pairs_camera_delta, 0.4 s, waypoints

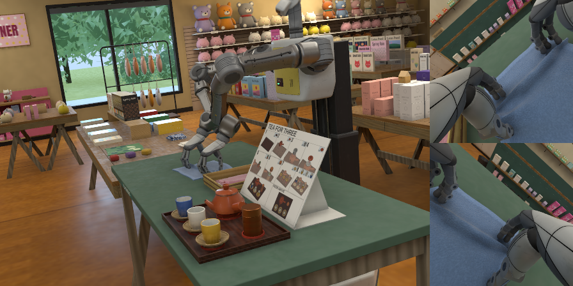R -99 105 2255, 9 97 21, -89 17 -43, 75, tips 9 -5 134, 25 85 136, 6 87 135, -11 72 131. L -16 128 2106, 9 97 21, 96 -15 25, 59, tips 12 -9 134, 25 -83 136, 7 -86 135, -11 -64 132. Base. Camera 593, -11 -97 -21

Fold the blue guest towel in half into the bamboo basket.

R: position x=+2 y=+3 z=+2 rotation rx=+0.0 ry=+0.0 rz=-0.1 grip=-18 thumb thumb_x=+0 thumb_y=+2 thumb_z=+0 index index_x=-1 index_y=-7 index_z=+0 middle middle_x=+0 middle_y=-7 middle_z=+0 ring ring_x=+0 ring_y=-8 ring_z=+0 | L: position x=+2 y=+3 z=+1 rotation rx=+0.1 ry=+0.0 rz=-0.3 grip=-19 thumb thumb_x=+0 thumb_y=-2 thumb_z=+0 index index_x=+0 index_y=+8 index_z=-1 middle middle_x=+0 middle_y=+7 middle_z=+0 ring ring_x=-1 ring_y=+9 ring_z=-1 | base forward=+0 left=+0 turn_left=+0.0
